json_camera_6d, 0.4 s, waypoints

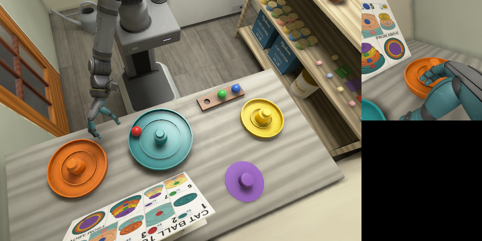R -260 30 738, 44 77 46, -75 60 -28, 68, tips 12 -1 105, 18 79 106, 3 80 105. Base. Camera 1598, 3 -40 -92
{"arm": {"position": [-0.260, 0.030, 0.738], "rotation": [0.491, 0.227, -0.841, -0.751, 0.600, -0.277], "gripper": 0.068, "thumb": [0.012, -0.001, 0.105], "index": [0.018, 0.079, 0.106], "middle": [0.003, 0.080, 0.105]}, "base": [0.000, 0.000, 0.000]}

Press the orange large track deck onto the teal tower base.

{"arm": {"position": [-0.413, 0.091, 0.713], "rotation": [0.395, 0.211, -0.894, -0.822, 0.515, -0.242], "gripper": 0.068, "thumb": [0.013, 0.000, 0.105], "index": [0.018, 0.079, 0.105], "middle": [0.003, 0.080, 0.105]}, "base": [0.000, 0.000, 0.000]}
